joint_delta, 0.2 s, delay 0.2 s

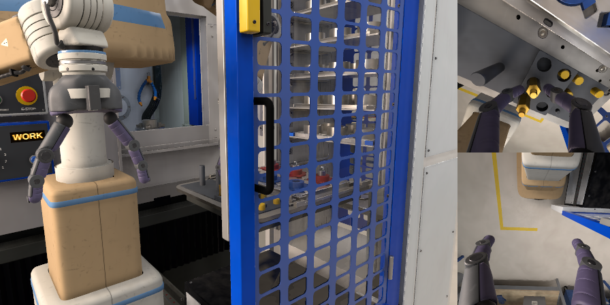R joints 21 -7 -43 93 24 -115 -69, 339 -65 184, 0 0 -100, 0 100 0, 126, tips 0 -74 146, 0 74 147. L joints -23 73 -53 118 -17 -42 -58, 50 399 46, 0 0 -100, 86 51 0, 31, tips 0 24 146, 0 -23 146. Torso joints 736. Base. Camera 833 -186 304, -80 58 -17, 59 81 -2

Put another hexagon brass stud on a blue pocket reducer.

L502499501501495496503488t500492500i500504500 B500500500
